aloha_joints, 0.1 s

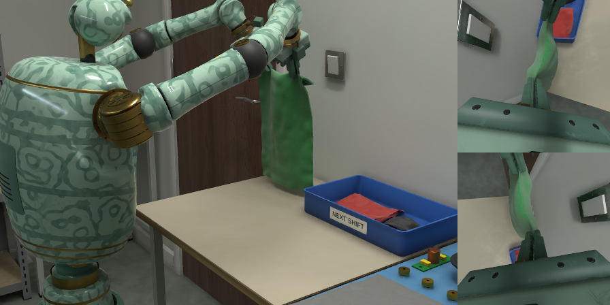R joints 120 12 -91 51 -102 86 -80, 686 -53 1191, 43 34 -84, 89 0 45, 5. L joints 117 17 -84 56 -111 89 -80, 685 80 1193, 45 -33 -83, -88 0 -47, 4. Torso joints 296. Base. Camera -459 -1491 1491, 51 81 -28, 84 -54 -2
[2.037, 0.294, -1.469, 0.971, -1.931, 1.557, -1.397, 0.04, 2.089, 0.212, -1.594, 0.882, -1.780, 1.497, -1.389, 0.04, 0.296, 0.000, 0.000, 0.000]

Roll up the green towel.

[2.035, 0.296, -1.469, 0.974, -1.932, 1.555, -1.395, 0.00, 2.088, 0.213, -1.593, 0.885, -1.781, 1.495, -1.386, 0.04, 0.296, 0.000, 0.000, 0.000]
